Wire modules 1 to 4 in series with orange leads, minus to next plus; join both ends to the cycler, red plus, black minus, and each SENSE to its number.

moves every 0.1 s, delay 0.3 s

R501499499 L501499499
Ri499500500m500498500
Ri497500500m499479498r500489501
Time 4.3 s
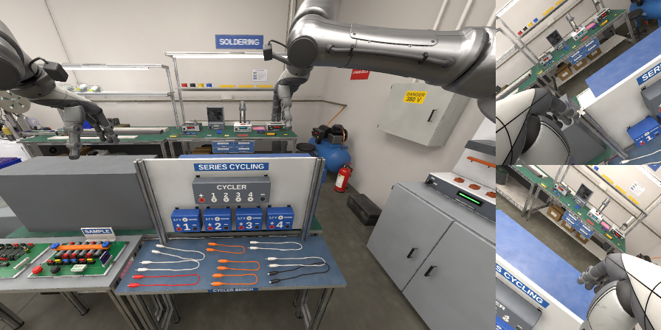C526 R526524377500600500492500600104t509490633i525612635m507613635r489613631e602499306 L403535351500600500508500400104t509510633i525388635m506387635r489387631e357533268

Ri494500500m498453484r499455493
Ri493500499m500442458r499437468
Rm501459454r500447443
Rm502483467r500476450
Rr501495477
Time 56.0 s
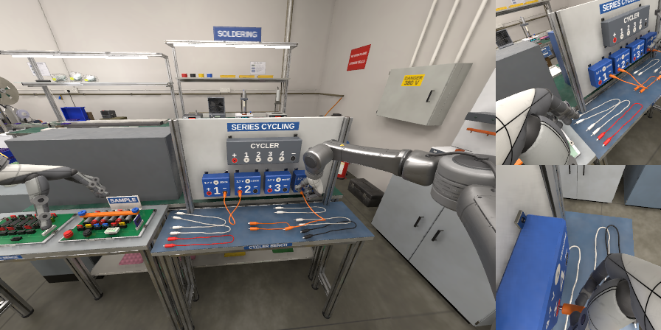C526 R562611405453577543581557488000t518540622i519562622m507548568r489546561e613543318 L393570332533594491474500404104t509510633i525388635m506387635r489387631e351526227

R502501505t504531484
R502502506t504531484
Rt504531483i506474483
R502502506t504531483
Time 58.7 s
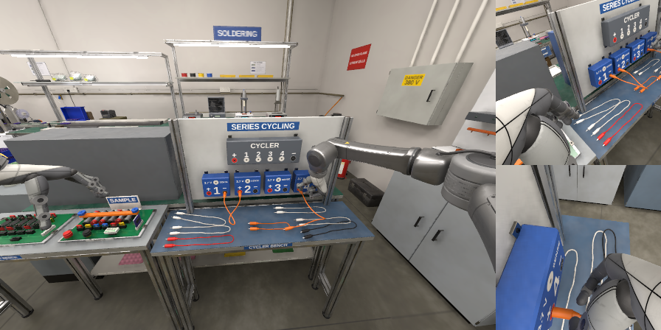C526 R564607402453577542582556490009t517533622i518568622m507548568r489547560e617540315 L393570332533594490474499404104t509510633i525388635m506387635r489387631e351525226

R498489482503484493500r500498504
R496491482504484493500i500501500r500499503
R495494481504484493500e507491490
R494498480504484493500m500500501r500500501
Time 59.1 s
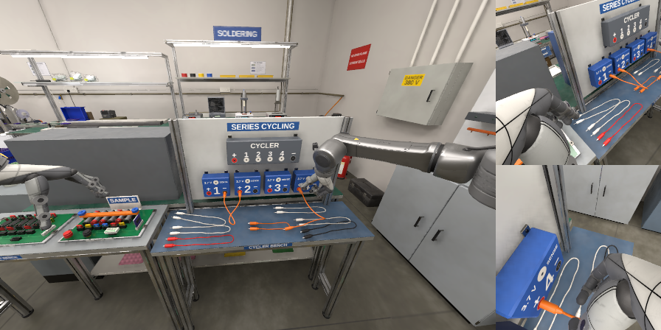C526 R565601395452580536587547512009t517532622i518569623m507546578r489545568e622536309 L393570332533594490474499404104t509510633i525388635m506387635r489387631e351526226

R493501480504484493500
R493504481504484493500
R493507482504485494500
R493509483504485494500
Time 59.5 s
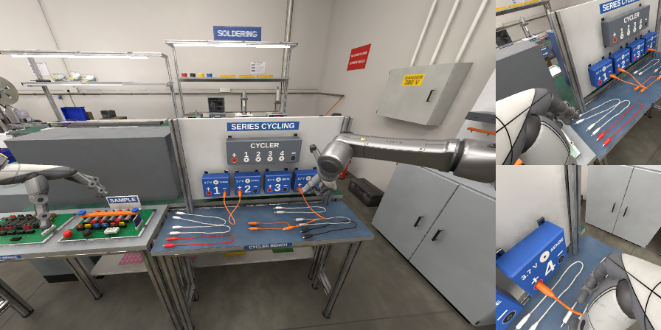C526 R562599385453583529585535540010t517532622i518570623m506547580r489544571e627531303 L393569332533594490474499404104t509510633i525388635m506387635r489387631e351526226

R493510484504484493500
R493512485504484493500
R493513486503484493500
R494514487503484493500
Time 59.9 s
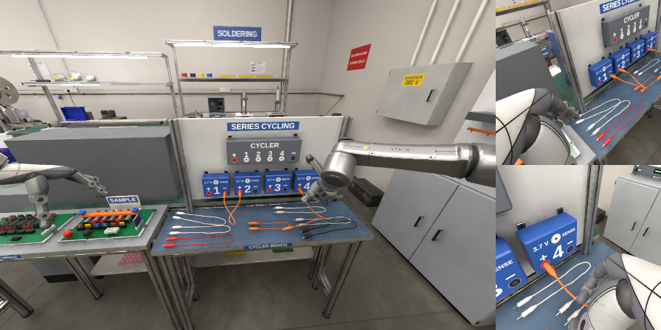C526 R559602379455586524578524558010t517532622i518570623m506547580r489544571e629531301 L393569332533594490474499404104t509510633i525388635m506387635r489387631e351526226

R494515488504484493500
R494517489504484493500
R495517491504485494500e499504502
R495518492504485494500
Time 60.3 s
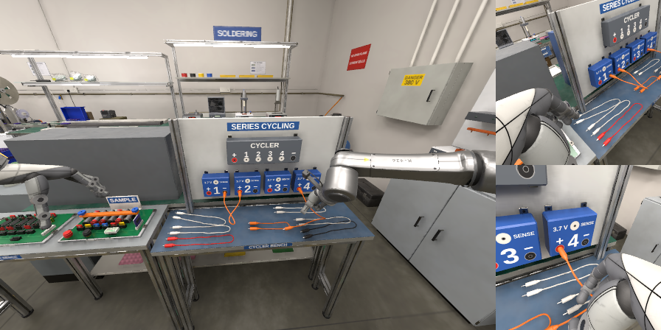C526 R556608373460590518563513577010t517532622i518570623m506547580r489544571e631533300 L393569332533594490474499404104t509510633i525388635m506387635r489387631e351526226

R495518493505484493500
R496519495505484493500
R497519496504484493500
R497519498504485493500
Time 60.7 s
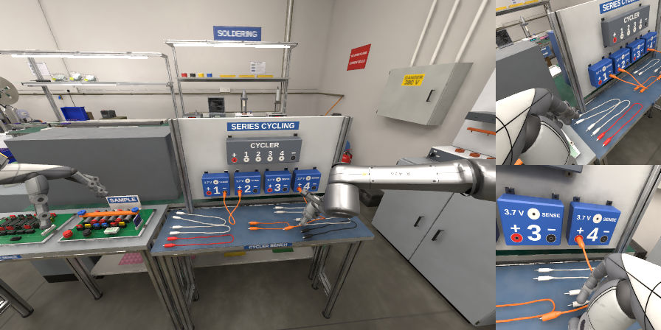C526 R554616369466593515543502590010t517532622i518570623m506547580r489544571e631535300 L393569332533594490474499404104t509510633i525388635m506387635r489387631e351526226

R497520500504485493500
R497520501504484493500
R498519502504484494500
R499519505504485494500
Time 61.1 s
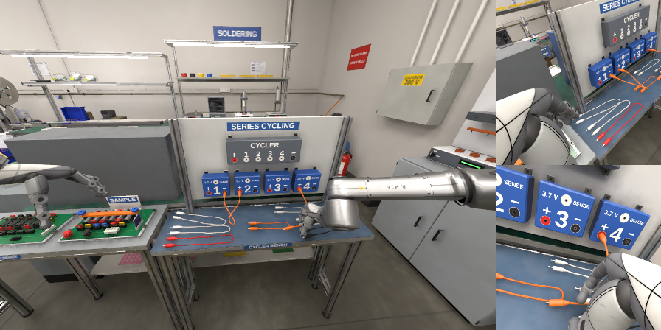C526 R552626368474596513517491598010t517532622i518570623m506547580r489544571e630539302 L393569332533594490474499404104t509510633i525388635m506387635r489387631e351526226

R499519508504487494500e492506510
R499513506503491496500
R500504502
hold
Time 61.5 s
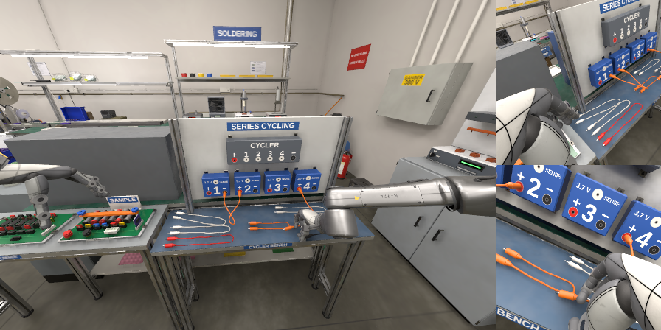C526 R551634369480597513495486599010t517532622i518570623m506547580r489544571e629542304 L393569332533594490474499404104t509510633i525388635m506387635r489387631e351526226

hold
R500495506496502499500
R498492514493503497500
R493498519
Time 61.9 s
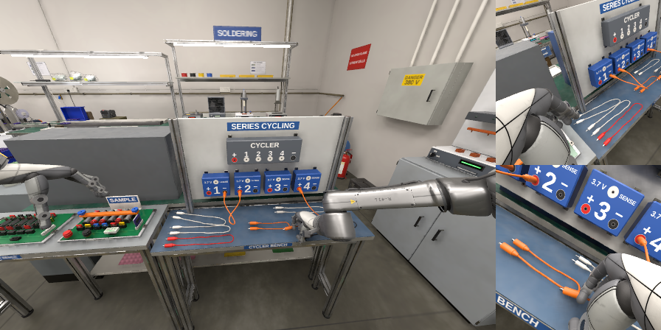C526 R551637371482597514486483598010t517532622i518570623m506547580r489544571e628543306 L393569332533594490474499404104t509510633i525388635m506387635r489387631e351526226

R490508519
R492511515498501500500
R496509510495502500500
R500507505493503499500
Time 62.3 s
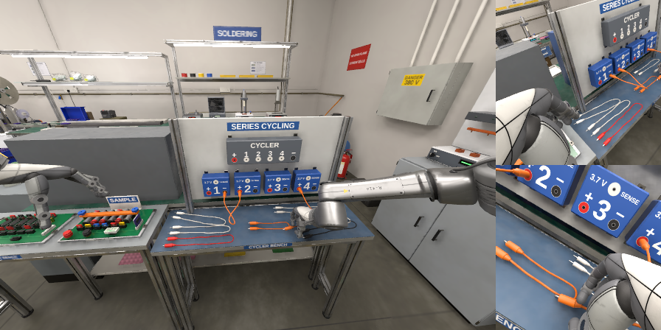C526 R549637377485599508489490599010t517532622i518570623m506547580r489544571e621541312 L393569332533594490474499404104t509510633i525388635m506387635r489387631e352526226

R502506502492503499500
R502503500494502500500
hold
hold
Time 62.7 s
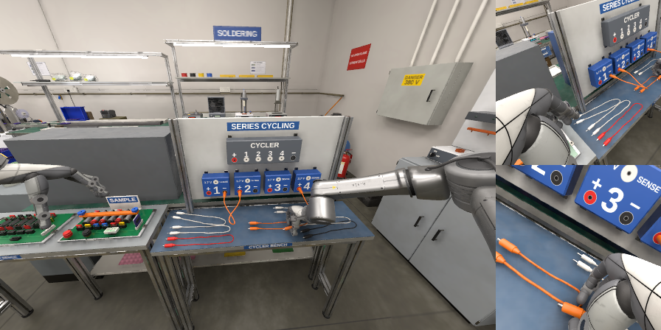C526 R547641381486599502491497600010t517532622i518570623m506547580r489544571e616541315 L393569332533594490474499404104t509510633i525388635m506387635r489387631e351526226

hold
hold
hold
hold
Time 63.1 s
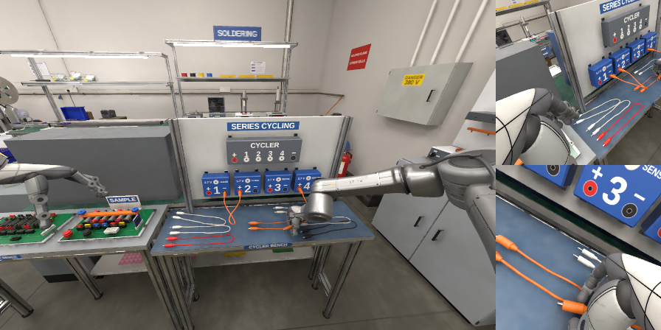C526 R548642381486599497493502600010t517532622i518570623m506547580r489544571e615540316 L393569332533594490474499404104t509510633i525388635m506387635r489387631e351526226

hold
Rt501503500i500497500
R501499499t501505500i500496500
Ri500496500
Rt501505500i500496500
Rt501505500i501495500
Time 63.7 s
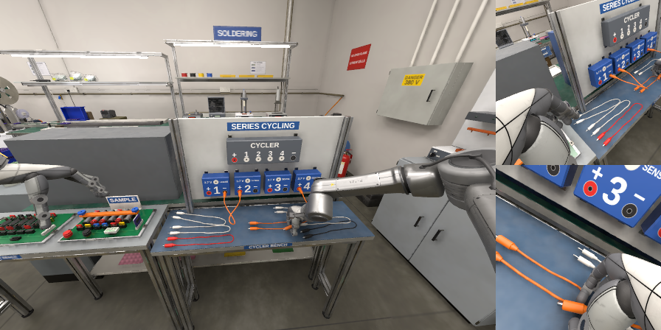C526 R548642381486599497493502600009t517532622i518570623m506547580r489544571e615540316 L393569332533594490474499404104t509510633i525388635m506387635r489387631e351526226

Rt501505500
Rt501505498i501495497
R501499499t502517492i503483490m500500497r500500497
R500496499t503527486i505474483
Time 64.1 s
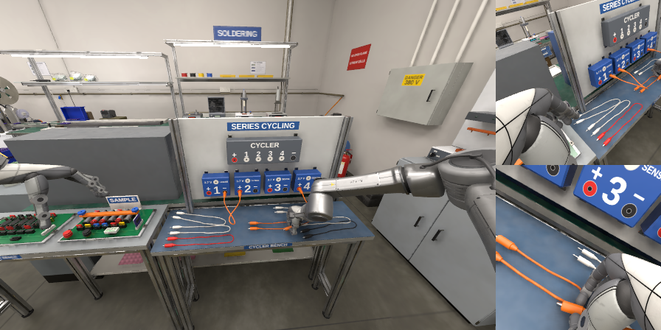C526 R548641381486599497493502600002t518538622i519566624m507546580r489544571e615540316 L393569332533594490474499404104t509510633i525388635m506387635r489387631e351526226

R500493498500501500500t504529484i506472481m500500496r500500497
R501487494501504500500t503529485m500500497r500500497
R502482490501508502500t504529485i506473482m500500497r500500497e504490495
R502482489501513503500t503529485m500500497r500500497
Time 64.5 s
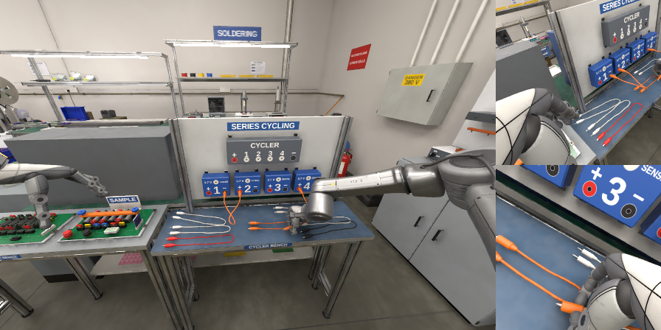C526 R548641381486599497493502600000t518540621i520563623m507547578r489544569e615540316 L393569332533594490474499404104t509510633i525388635m506387635r489387631e351526226

R501484491501517504500t503529485m500500497r500501497
R501485494501518504500t503528485m500500497r500501497
R501485496501518504500t503528485m500500497r500501497
R500484498501518504500t503529485m500500497
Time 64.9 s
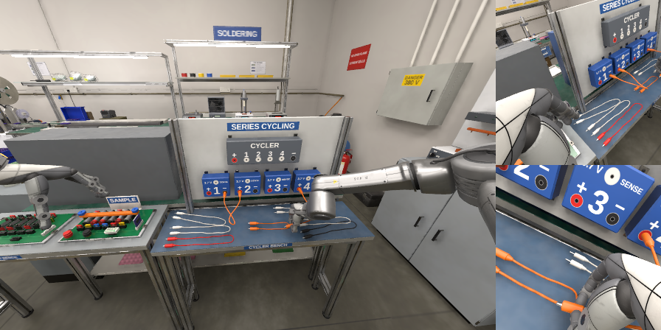C526 R548634378482598501509501600000t518541621i519563622m507547573r489544565e618536314 L393570332533594490474499404104t509510633i525388635m506387635r489387631e351526226

R500484500501518504500t503528486m500501498r500501498
R500484502501518505500t503528486m500501498
R500484504501517505500t503529486m500501499r500502499
R500486506501517504500t503529485m500501499
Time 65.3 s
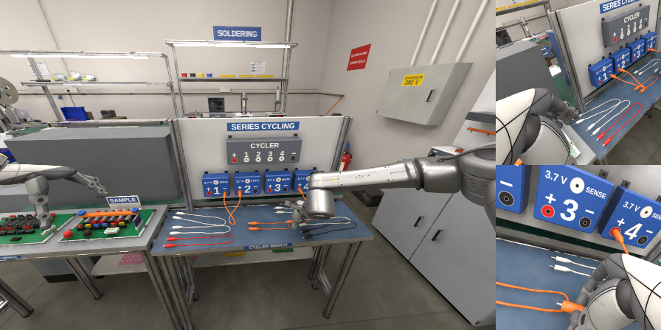C526 R548628377478597507532501595000t518541621i519563622m507547570r489545562e618535313 L393570332533594490474499404104t509510633i525388635m506387635r489387631e351526226

R500486507501518504500t503529485
R500487508501518504500t503528485e487496508
R499488509502518504500t503528485
R499488509502518504500t503528485
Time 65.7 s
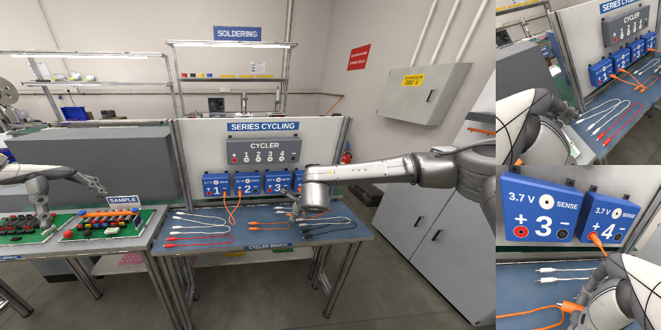C526 R548621380473595516559503581000t518541621i519563623m507548568r489547560e615534315 L393570332533594490474499404104t509510633i525388635m506387635r489387631e351526226

R499489510501517504500t503528486
R500490511501518504500t503528486
R500491511501518504500t503528486
R499492512502518504500t503528485
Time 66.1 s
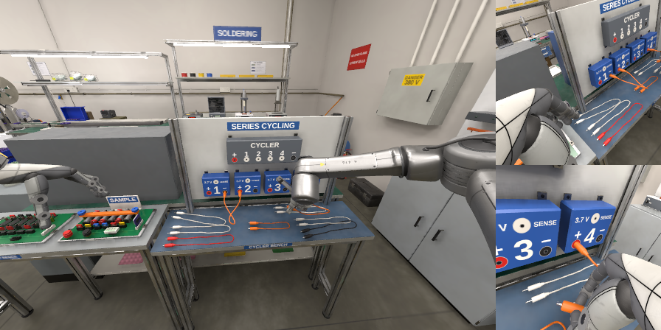C526 R547616383473593525577505564000t518541621i519563622m507548568r489547560e611533317 L393569332533594490474499404104t509510633i525388635m506387635r489387631e352526226

R499493513502518504500t503528485
R499495513501518505500t503528485
R499496514501517505500t503528486
R499498515502515504500t503528486
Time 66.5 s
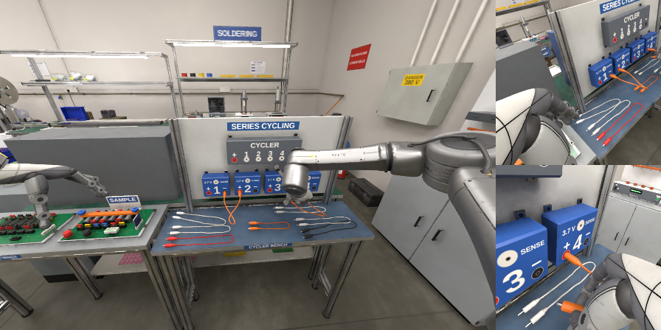C526 R547612390475590535592510538000t518541621i519563622m507548568r489547560e603534322 L393569332533594490474499404104t509510633i525388635m506387635r489387631e352526226

R500500515502512503500t503528486
R500500509501507501500t503528485
Rt503528485
Rt503528485
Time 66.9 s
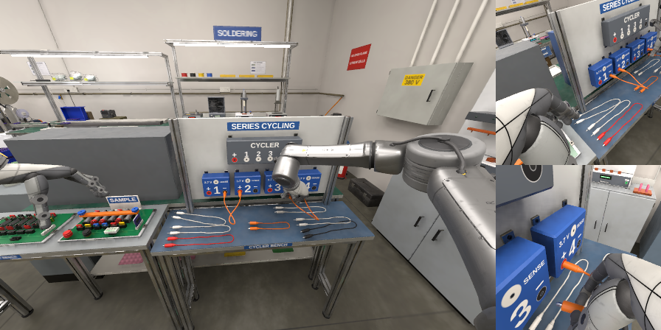C526 R546611397479588542598516515000t518541621i519563622m507548568r489547560e597536326 L393569332533594490474499404104t509510633i525388635m506387635r489387631e352526226

Rt503528486
Rt503528486
Rt503528486
R500500502500502500500t504531484i507471480
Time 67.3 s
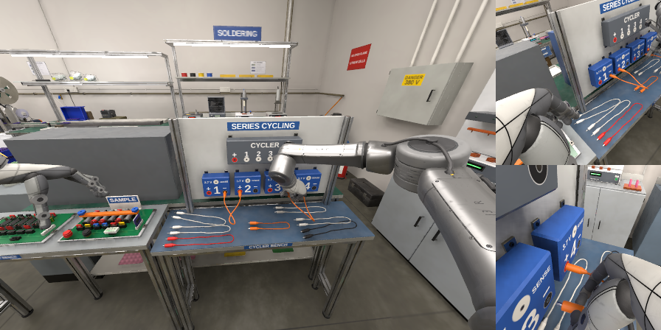C526 R546611399480588543598517511000t518541621i519563622m507548568r489547560e596537326 L393569332533594490474499404104t509510633i525388635m506387635r489387631e352525226

R499500507499504500500t504531483i507470479
R499500509499504500500t504531483
R500500507t503531483
R501500504t503531483
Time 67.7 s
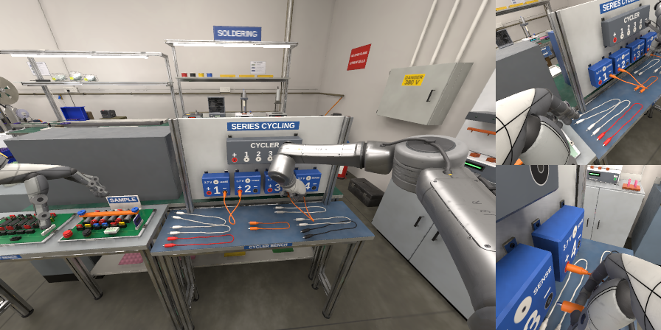C526 R546611400481588543598517509000t518541621i519563623m507548568r489547560e595537327 L393569332533594490474499404104t509510633i525388635m506387635r489387631e352526226

R501499501501501501500t503531483
R501500501502501501500t503531483
R501500502502500500500t503531483
R501500502502500500500t503531483
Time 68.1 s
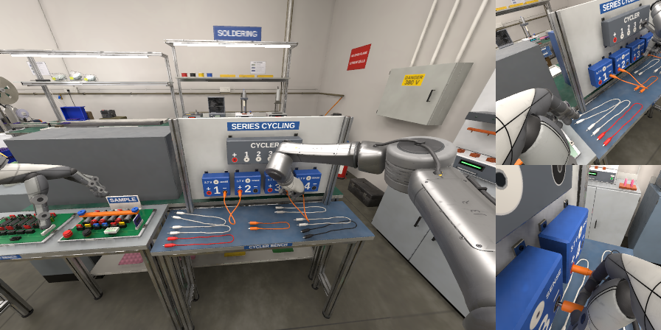C526 R545611403482588544598517505000t518541621i519564622m507548568r489547560e592538328 L393569332533594491474500404104t509510633i525388635m506387635r489387631e352525226

Rt503531483
R501500503502500500500t503531483
Rt503531483
R501500504t503531483
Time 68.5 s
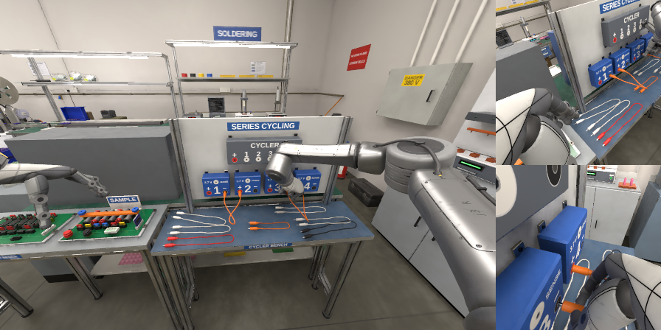C526 R545611403482587545598517506000t518541621i519564622m507548568r489547560e593538328 L393569332533594491474500404104t509510633i525388635m506387635r489387631e352526227

R501500504t503531483
R501500504t503531483
R501500505t503531483
R501500506t503531483
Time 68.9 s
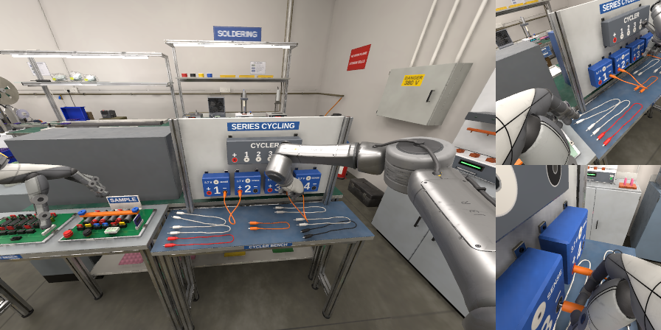C526 R545611404482587547598517506000t518541621i519563622m507548568r489547560e592538329 L393569332533594491474500404104t509510633i525388635m506387635r489387631e352526227

R501500506t503531483
R501500507t504531483
Rt504531483
R501501507t504532483
R501500506t504531483
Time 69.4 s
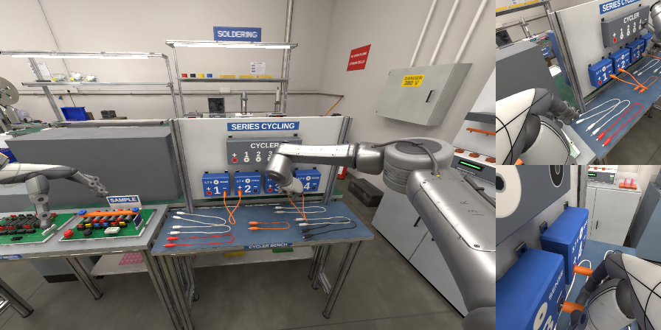C526 R545611405482587547598517506000t518541621i519564622m507548568r489547560e592539329 L393569332533594491474500404104t509510633i525388635m506387635r489387631e351526227

Rt504531483
R501501507t504531483
R501500508t504531483
Rt504531483
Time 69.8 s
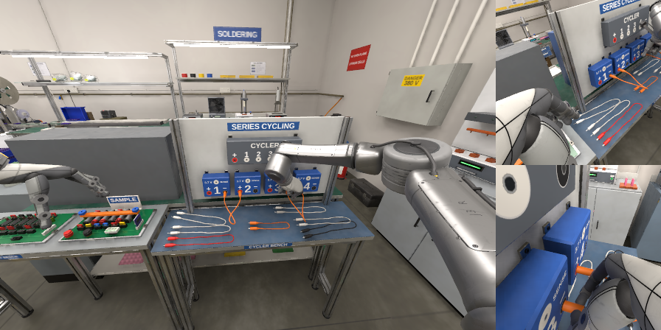C526 R545611406483587547598517506000t518541621i519564622m507548568r489547560e591539330 L393569332533594491474500404104t509510633i525388635m506387635r489387631e351526227

Rt504531483
Rt504531483
Rt504531483
R502500505t501517493i503483491
R501500500t500499500i500499500
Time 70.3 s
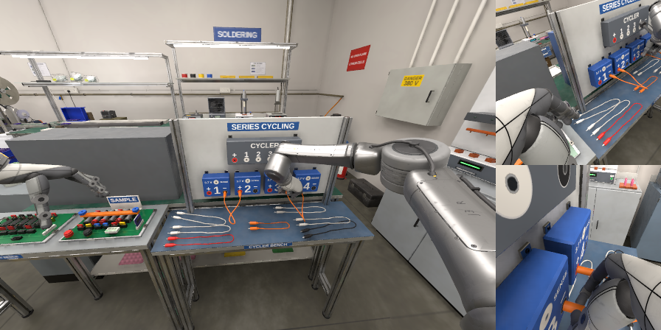C525 R545611406483587547598517506000t518541620i519564622m507548568r489547560e591539330 L393569333533594491474500404104t509510633i525388635m506387635r489387631e351526228

R501500498i499500500
Ri499501500
R500499497t500501500
R501498496t500500499i500501500
R502494493t499497500i499502500
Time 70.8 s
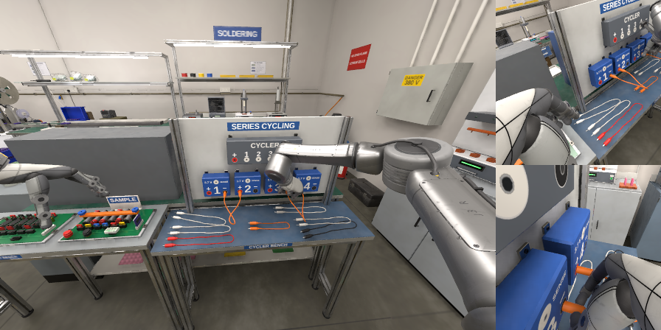C526 R545611405483587547598517506002t518539621i519565623m507548568r489547560e592539329 L393569332533594490474499404104t509510633i525388635m506387635r489387631e351526227

R503489489i499502499
R503484485500497500500
R503481483501491499500t500497501i500501500m500499505r500498505
R499481483501485499500t500497501i500501501m500499506r500497507
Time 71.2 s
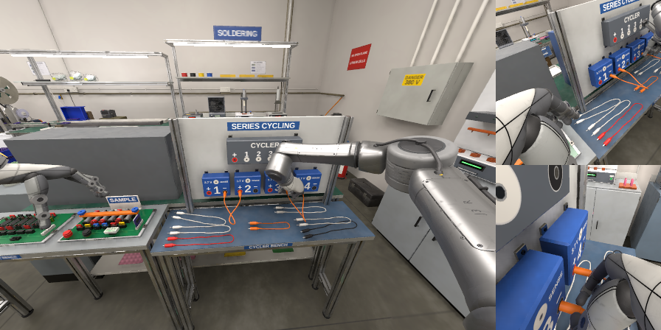C526 R545610403482587547598517506004t518537621i518567623m507548568r489547560e593538328 L393569332533594490474499404104t509510633i525388635m506387635r489387631e352525226

R494482484501483499500t500497501m500500506r500497507
R488487486501482499500i500501501m500500507r500499506
R484496487501482498500m500500506
R482504489501482498500t500499500m500499504e503498498
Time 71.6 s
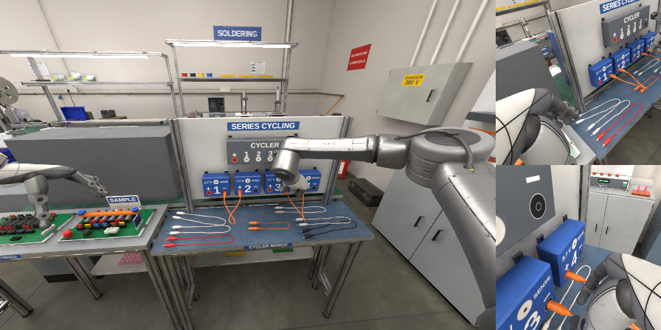C526 R544601395475586544596515525008t517534622i518569623m507547573r489544567e601531323 L393569332533594490474499404104t509510633i525388635m506387635r489387631e351526226

R482510491501482499500m500500502r500500501e501501500
R483513492502482499500
R485516493502482499500
R487518493501482499500
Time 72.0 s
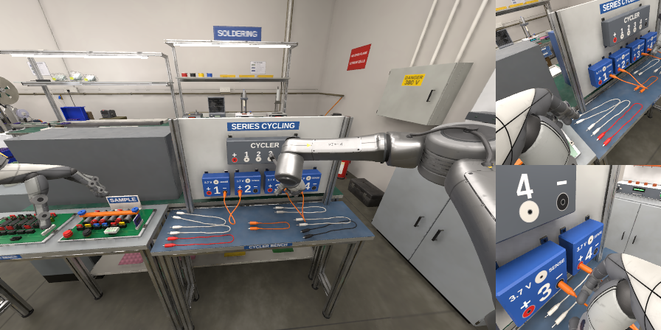C526 R537601391467586538587512548009t517533622i518570624m507547579r489544570e603529321 L393569332533594490474499404104t509510633i525388635m506387635r489387631e352526226

R488519494501482499500
R488519495502482499500
R489520495502482499500
R490520495502482499500
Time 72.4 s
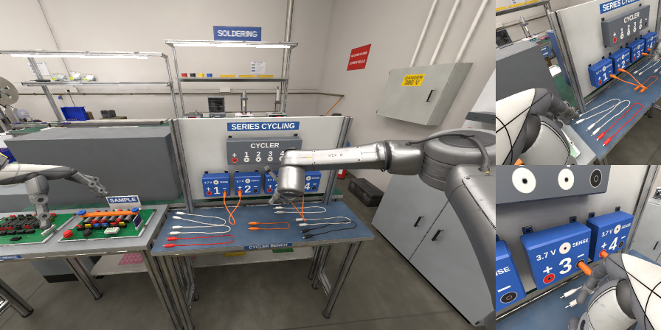C526 R529609388460586530571509570010t517532622i518570624m507547580r489544571e605532321 L393569332533594490474499404104t509510633i525388635m506387635r489387631e352526226

R490520496502482499500
R490520496502482499500
R491521496501483499500
R491522495501483499500
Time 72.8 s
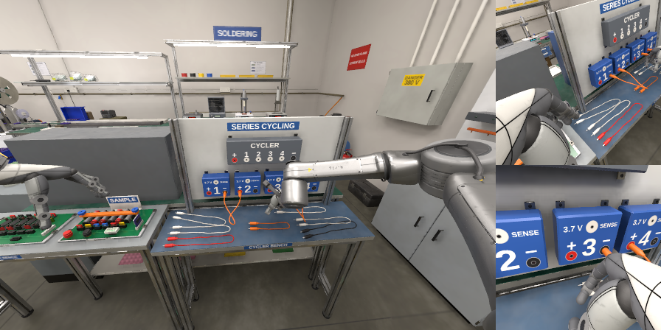C526 R524618386455587520549505587010t517532622i518570624m507547580r489544571e606537321 L393569332533594490474499404104t509510633i525388635m506387635r489387631e352526226

R491522495502482499500
R491521495502483499500
R490520494501484499500e493508505
R492515495501489500500e492505505
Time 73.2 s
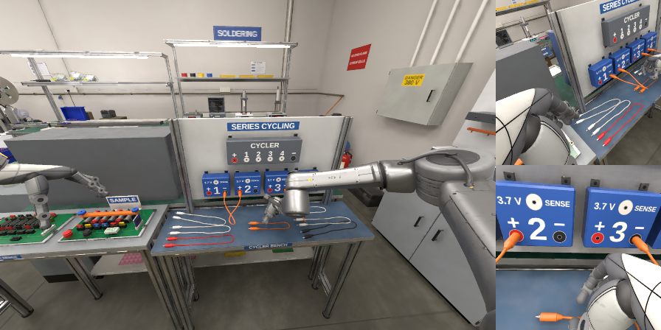C526 R519628384453588509524503597010t517532622i518570624m507547580r489544571e607542322 L393569332533594490474499404104t509510633i525388635m506387635r489387631e352526226

R497507497501495500500
hold
hold
hold
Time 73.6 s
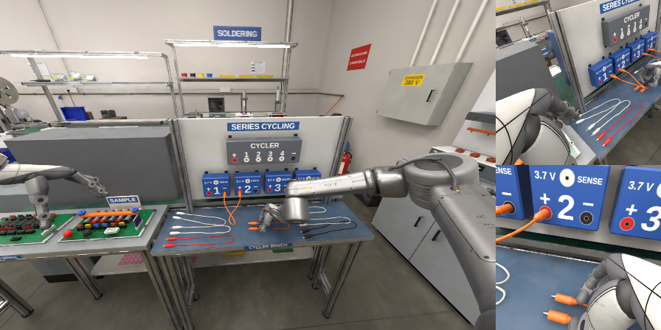C526 R515636381453588501504500600010t517532622i518570624m507547580r489544571e604546324 L393570332533594490474499404104t509510633i525388635m506387635r489387631e352526226

hold
R493506499500501500500
R486513498500502501500
R487514498
R492511498
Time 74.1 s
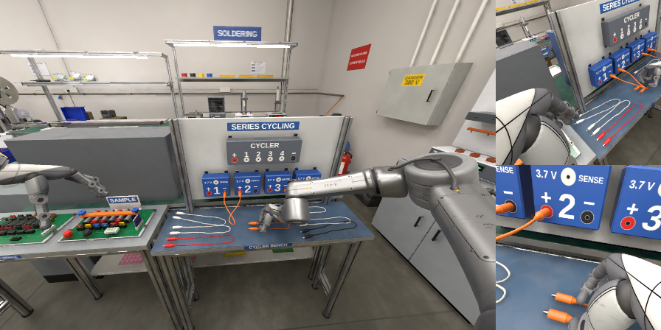C526 R515636382453588502504500600010t517532622i518570624m507547580r489544571e604546324 L393569332533594490474499404104t509510633i525388635m506387635r489387631e352526226

R496506494
R499503491
R501505492
R501506496i499500500
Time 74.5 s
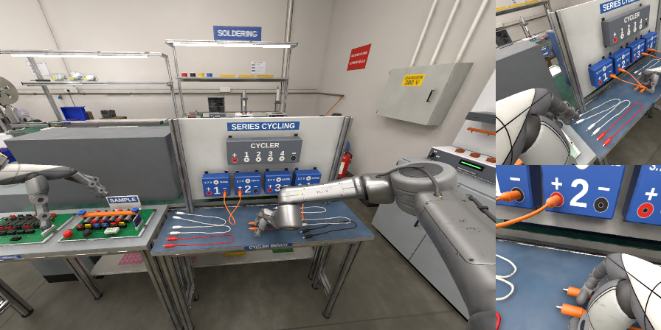C526 R509642380453588502506500600010t517532622i518570624m507547580r489544571e601552326 L393570332533594490474499404104t509510633i525388635m506387635r489387631e352526226

R501505498
hold
Rt500499501
hold
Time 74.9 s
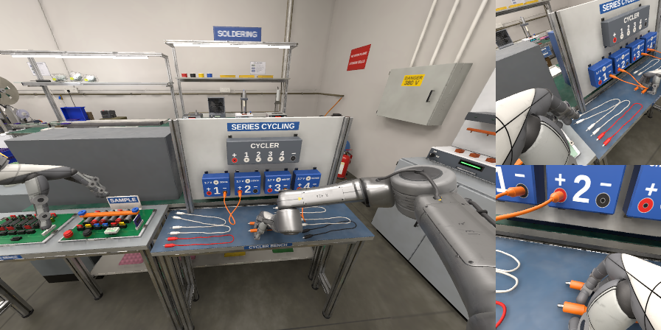C526 R509644379452588503506500600009t517532622i518569623m507547580r489544571e601554326 L393570332533594491474499404104t509510633i525388635m506387635r489387631e352526226

R501502499i500501501
Rt500500501i500500501
Rt500504501i500496501
R501503499
Rt501504500i501495500
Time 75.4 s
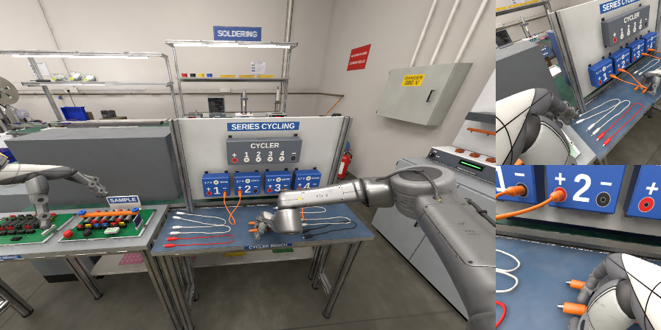C526 R509644379452588503506500600009t517532622i518569623m507547580r489544571e601554326 L393569332533594491474500404104t509510633i525388635m506387635r489387631e352526226

Rt501505500i501495500
hold
R501502499t500502499i500498499
R501499499500500499500t500508497i501492496m500500498r500500498
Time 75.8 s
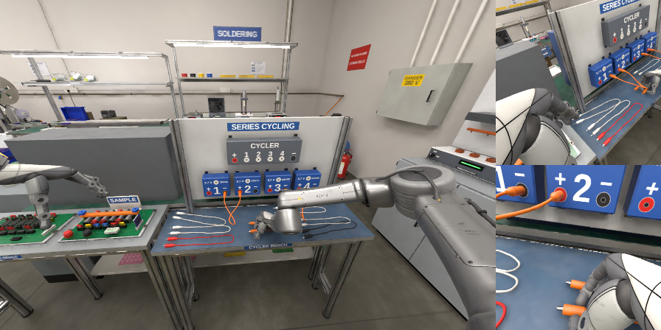C526 R509644379452588503506500600004t517536622i519565623m507547580r489544571e601554326 L393570332533594491474500404104t509510633i525388635m506387635r489387631e352526227

R501494499t501514495i502486493m500500496r500500497
R502484499500504500500t501513495r500500497
R502477499499509501500t500508498i501493497m500500497r500500497
R502476499498513502500t500505499i501495498m500500497r500500497
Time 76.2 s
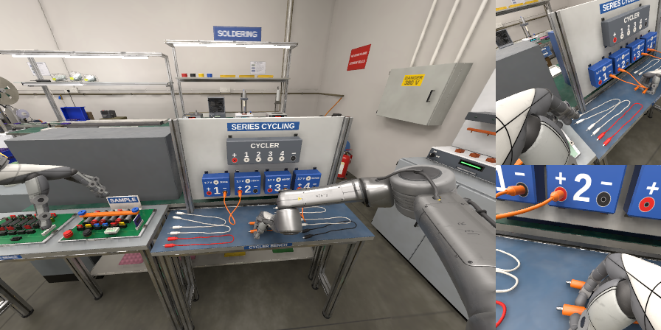C526 R509644379453588502506500600001t518538622i519563623m507547579r489544570e601554326 L393570332533594490474499404104t509510633i525388635m506387635r489387631e351526226

R503479500497516502500t500506498i501494497m500500497r500500497
R505481500497518502500t500509497i501492496m500500497r500501497e495492502
R505481501497519502500t501511496i502490495m500500497r500501497e492490503
R507481501497519502500t501512495i502489494m500500497r500501497
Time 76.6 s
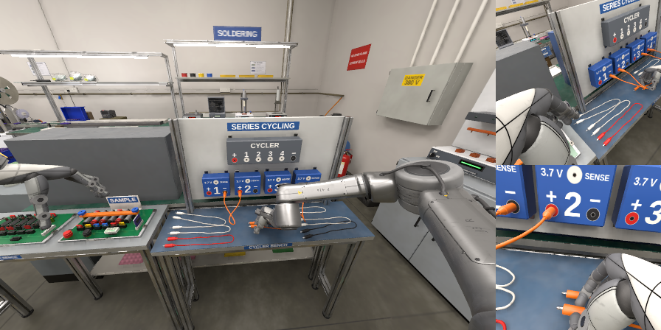C526 R510635379452588507518502598001t518538622i519562623m507547575r489544566e602550326 L393569332533594491474500404104t509510633i525388635m506387635r489387631e352526226

R508482501497518502500t501514494i503487493m500500497
R510482502497518502500t501515494i503486492m500501497r500501498
R511485503497518502500t501515494
R512485504497519502500t501516494i502485492r499501499
